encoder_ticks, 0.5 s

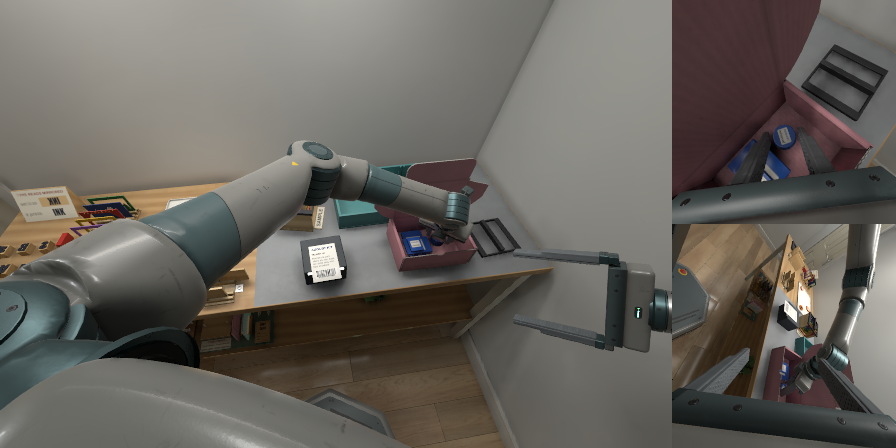R joints 12 63 -19 122 -73 57 -111, 474 -227 240, 17 84 -52, 60 33 73, 125. L joints 72 1 -105 69 -129 59 73, 718 -94 32, 43 -8 -90, -19 -98 0, 50. Torso joints 815. Base. Head 21 51. Camera 126 24 734, 58 23 -78, 36 -93 0
2180,2767,1836,3433,1221,2693,790,125,2867,2062,854,2831,578,2722,2878,50,815,0,0,2048,2289,2632

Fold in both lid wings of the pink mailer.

2498,2618,1664,3313,1012,2911,1033,31,2965,2133,882,3020,663,2814,2855,50,816,0,0,2048,2287,2632
